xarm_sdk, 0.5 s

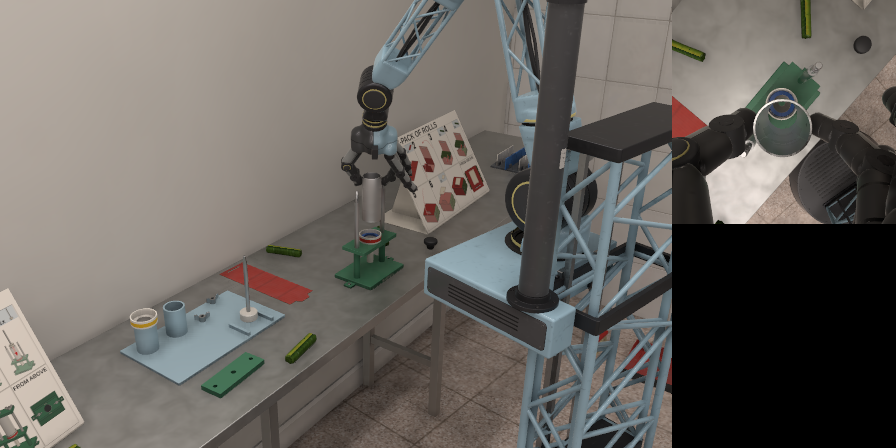R 582 3 1061, 29 -23 -93, -63 -77 -1, 43, tips 0 -36 176, 30 94 176, 0 31 178, -30 102 174. Base. Camera -696 1162 1729, 70 -57 -42, -64 -77 -1
arm.set_servo_cartesian([582.5, 2.7, 1060.6, -179.4, -21.8, -39.6])
arm.set_gripper_position(241)
arm.move_thumb(0.0, -35.5, 175.7)
arm.move_index(30.3, 94.1, 175.9)
arm.move_middle(0.0, 31.0, 177.9)
arm.move_ring(-30.3, 101.8, 174.1)
base.move(0.0, 0.0, 0.0)

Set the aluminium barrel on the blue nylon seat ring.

arm.set_servo_cartesian([582.4, 3.0, 1039.2, -179.4, -21.8, -40.1])
arm.set_gripper_position(158)
arm.move_thumb(0.0, -21.8, 172.6)
arm.move_middle(0.0, 10.4, 171.6)
arm.move_ring(-30.3, 107.9, 169.9)
base.move(-0.2, 0.0, 0.0)
